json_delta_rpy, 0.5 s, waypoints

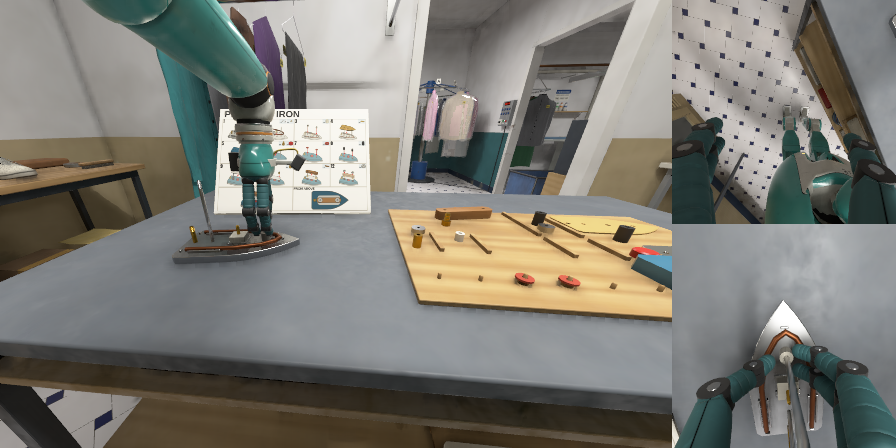R 518 -297 44, -4 5 -100, -68 73 7, 18, tips 0 -18 146, 12 17 147, -12 16 146. L 338 155 307, 0 0 -100, 0 -100 0, 126, tips 0 75 145, 12 -74 147, -12 -74 147. Base. Head -52 23. Camera 165 -73 213, 57 -72 -39, -78 -62 0

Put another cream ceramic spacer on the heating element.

{"right": {"position": {"x": -5.2, "y": -5.0, "z": 102.7}, "rotation": {"roll": -0.2, "pitch": 0.1, "yaw": -0.3}, "grip": 0.19, "thumb": {"thumb_x": 0.0, "thumb_y": -3.0, "thumb_z": 0.0}, "index": {"index_x": 0.0, "index_y": 3.0, "index_z": 0.0}, "middle": {"middle_x": 0.0, "middle_y": 4.0, "middle_z": 1.0}}, "left": {"position": {"x": -0.1, "y": 0.0, "z": 0.1}}, "base": {"forward": 0.0, "left": 0.1, "turn_left": 0.0}, "head": {"pan": 0.1, "tilt": 0.0}}
